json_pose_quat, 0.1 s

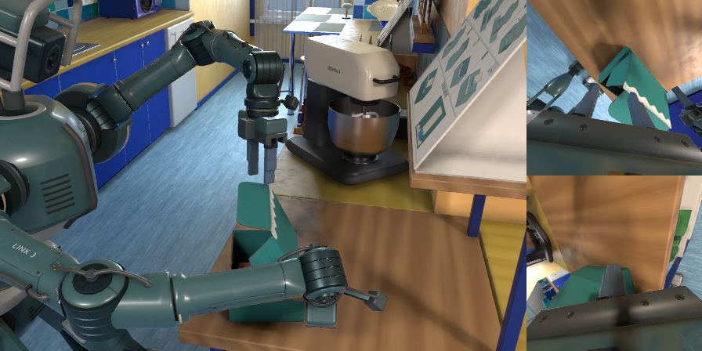R 618 -78 64, -4 66 -75, 10 -74 -66, 0. L 467 121 204, 1 -11 -99, 69 -72 9, 51. Base. Camera 672 -835 658, -19 89 -42, 98 21 1
{"right": {"position": [0.618, -0.078, 0.064], "rotation": [0.356, -0.933, -0.053, 0.001], "gripper": 0.000}, "left": {"position": [0.467, 0.121, 0.204], "rotation": [0.053, 0.926, 0.373, -0.015], "gripper": 0.051}, "base": [0.000, 0.000, 0.000]}

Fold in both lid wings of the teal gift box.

{"right": {"position": [0.617, -0.044, 0.052], "rotation": [0.378, -0.924, -0.049, 0.008]}, "left": {"position": [0.465, 0.098, 0.207], "rotation": [0.037, 0.880, 0.473, -0.014], "gripper": 0.061}}
